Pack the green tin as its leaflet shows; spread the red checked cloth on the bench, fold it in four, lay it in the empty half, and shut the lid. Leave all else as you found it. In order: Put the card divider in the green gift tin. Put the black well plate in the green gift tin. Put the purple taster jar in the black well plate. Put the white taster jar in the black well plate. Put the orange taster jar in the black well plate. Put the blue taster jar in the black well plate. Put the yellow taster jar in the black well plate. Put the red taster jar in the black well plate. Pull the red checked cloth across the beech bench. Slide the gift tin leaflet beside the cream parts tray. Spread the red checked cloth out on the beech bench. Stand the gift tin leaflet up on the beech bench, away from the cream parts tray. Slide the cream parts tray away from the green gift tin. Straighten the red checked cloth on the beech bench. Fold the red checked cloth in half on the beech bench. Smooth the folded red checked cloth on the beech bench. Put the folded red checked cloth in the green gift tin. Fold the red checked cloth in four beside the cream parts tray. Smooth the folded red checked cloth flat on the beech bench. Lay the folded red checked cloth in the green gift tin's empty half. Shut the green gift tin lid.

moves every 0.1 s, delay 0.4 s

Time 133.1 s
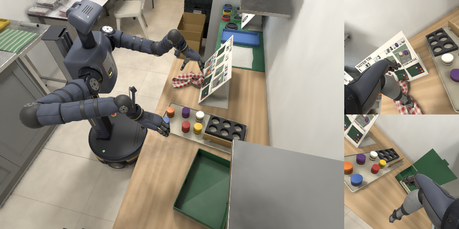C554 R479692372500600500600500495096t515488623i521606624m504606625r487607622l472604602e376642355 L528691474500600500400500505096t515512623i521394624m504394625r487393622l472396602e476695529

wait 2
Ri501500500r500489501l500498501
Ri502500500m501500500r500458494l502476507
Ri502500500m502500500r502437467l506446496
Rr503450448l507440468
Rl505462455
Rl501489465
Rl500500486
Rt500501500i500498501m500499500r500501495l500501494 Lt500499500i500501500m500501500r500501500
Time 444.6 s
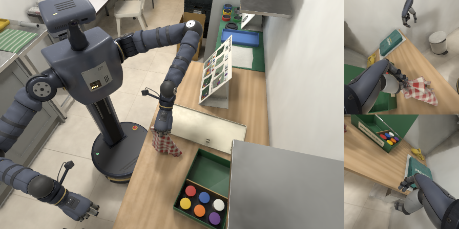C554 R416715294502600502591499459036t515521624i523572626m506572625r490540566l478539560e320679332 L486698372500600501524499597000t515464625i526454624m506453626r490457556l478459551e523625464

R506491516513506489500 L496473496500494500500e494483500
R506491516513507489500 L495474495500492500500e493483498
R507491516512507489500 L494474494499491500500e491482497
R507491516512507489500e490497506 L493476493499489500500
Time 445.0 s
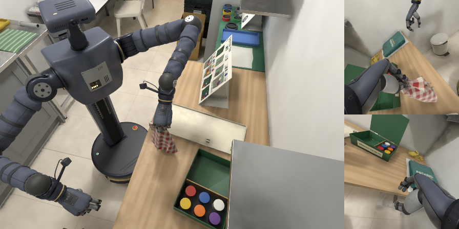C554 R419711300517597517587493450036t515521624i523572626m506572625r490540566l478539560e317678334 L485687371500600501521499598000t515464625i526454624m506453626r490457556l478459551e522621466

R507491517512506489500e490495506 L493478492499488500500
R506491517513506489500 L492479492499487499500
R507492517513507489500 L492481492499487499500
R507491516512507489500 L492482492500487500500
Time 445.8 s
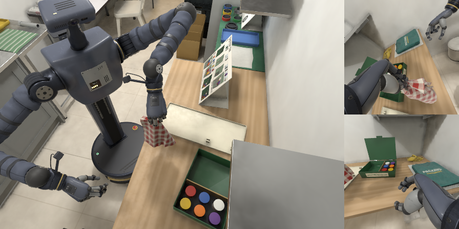C554 R426703315552574542572489431036t515521624i523572626m506572625r490540566l478539560e309676339 L480668365501600499490501600000t515464625i526454624m506453626r490457556l478459551e513605462

R507493518512507489500 L492483492499486499500
R508493517512506489500 L492483492499487500500e480483489
R508492517512506489500 L492484492499488500500
R507492517511506490500 L493486493499489500500
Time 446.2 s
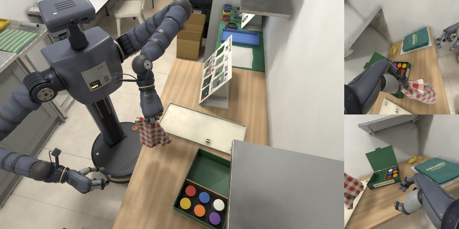C554 R430699323567556548563492422036t515521624i523572626m506572625r490540566l478539560e306677342 L476660362501600498471502596000t515464625i526454624m506453625r490457556l478459551e507598457

R505494514509505492500 L495490495500492500500
R504496510507503494500 L497493497500494500500
L499496498
R501499501501501499500
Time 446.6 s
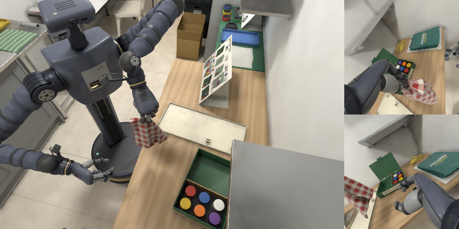C554 R433694330579536550554497416036t515521624i523572626m506572625r490540566l478539560e305684347 L473653358502600497453503588000t515464625i526454624m506453625r490457556l478459551e499591452

R500500500 L500500500
hold
hold
hold
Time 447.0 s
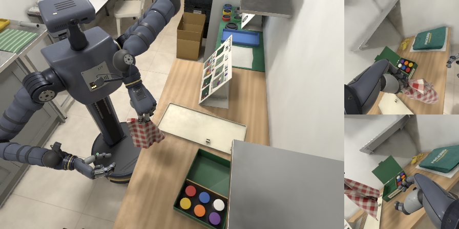C554 R435693334583526549550500414036t515521624i523572626m506572625r490540566l478539560e306692353 L472651357502600497447504585000t515463625i526454624m506453625r490457556l478459551e496589450

hold
hold
hold
hold
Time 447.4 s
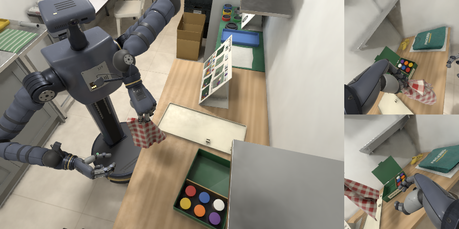C554 R435693334584526548550500413036t515521624i523572626m506572625r490540566l478539560e306693354 L471651357502600497447504585000t515463625i526454624m506453625r490457556l478459551e496589450

hold
hold
hold
hold
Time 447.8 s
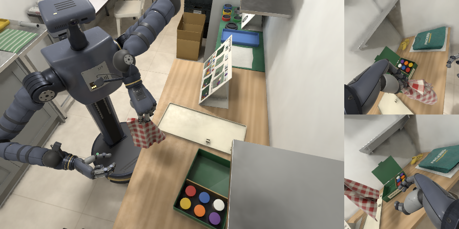C554 R435693334584526548550500413036t515521624i523572626m506572625r490540566l478539560e306693353 L471651357502600497447503585000t515463625i526454624m506453625r490457556l478459551e496589450

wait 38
R503501501500500499500t500504500i500494500m500495500 L500500500500498500500
R505502502501500499500 L499500501500495500500
R506503502501500498500t500504500i500495500m500495500 L498500501500492500500
R507504503501500497500t500503500m500497500 L497500502500489500500
R508505503502500497500t500503500 L497499502500487500500
R509504503502500497500t500502500i500498500 L497499502500486500500e483490493
R509504503502500497500t500506499i500496499m500496499r500501498l501500498 L496500502500486500500
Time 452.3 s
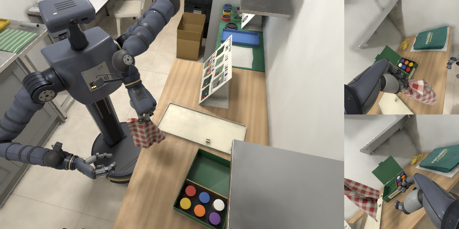C554 R436693334584525549550500413029t515524624i523567626m506568625r490540566l478539560e307694354 L471651357502600497444503583000t515463625i526454624m506453625r490457556l478459551e495588449

R509504504502500497500t499500500i500499500m500499500r500501500l501500500 L496500502500487499500
R508504504501500497500t499500500i500502500m500501500 L497500502501487500500
R509505504501500497500r500500501 L497500502501486500500
R509505503502500497500 L497500502500486500500e490500490
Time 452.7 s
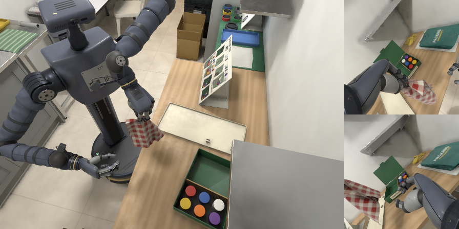C554 R439695335585520549550500413023t516527624i523565626m506565625r490540566l478539560e310699355 L470651358502600497430503571000t515463625i526454624m506453625r490457556l478459551e490585447

R509504503502500497500 L497500502500487500500e496503489
R508504503501500498500 L497500502500487500500
R508504503501500498500 L498500502500488500500
R506503502501500498500 L498500502500491500500
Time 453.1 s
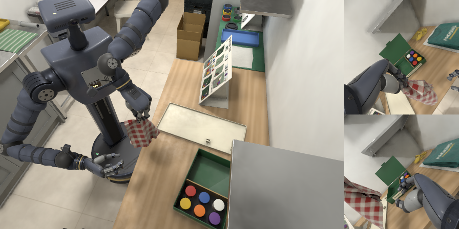C554 R443697337585515550550500414021t515529624i523565625m506565625r490541566l479539560e314703356 L469651358503600498417503556000t515463625i526454624m506453625r490457556l478459551e483583443

R505502502501500498500 L498500501500494500500
hold
hold
hold
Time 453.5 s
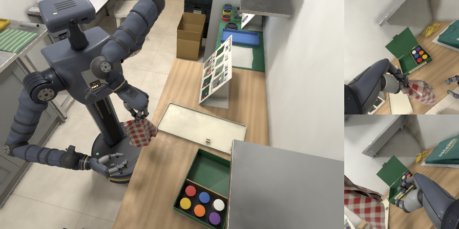C554 R447698338586511550550500414022t515529624i523566625m506565625r490541566l479539560e317707357 L468651359503600498408504539000t515463625i526454624m506453625r490457556l478459551e480583439

hold
hold
hold
hold
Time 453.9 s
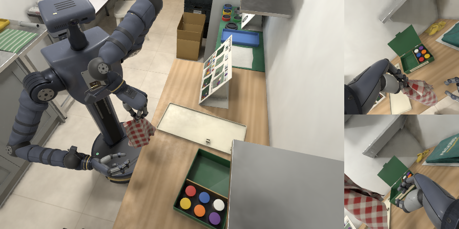C554 R448699338586509550550500414022t515529624i523566625m506565625r490541566l479539560e319708358 L467651359503600499406504534000t515463625i526454624m506453625r490457556l478459551e479583438

hold
hold
hold
hold
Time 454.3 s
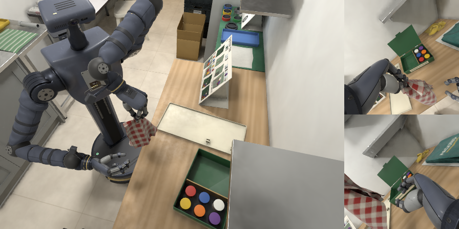C554 R448699338586509550550500414022t515529624i523566625m506565625r490541566l479539560e319708358 L467651359503600499406504534000t515463625i526454624m506453625r490457556l478459551e479583438

hold
hold
hold
hold
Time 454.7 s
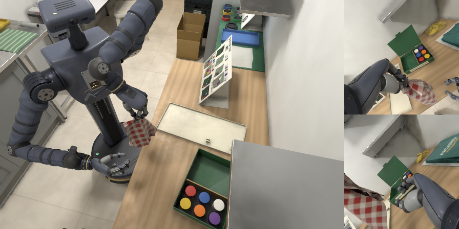C554 R448699338586509550550500414022t515529624i523566625m506565625r490541566l479539560e319708358 L467651359503600499406504534000t515463625i526454624m506453625r490457556l478459551e479583438

hold
hold
hold
hold
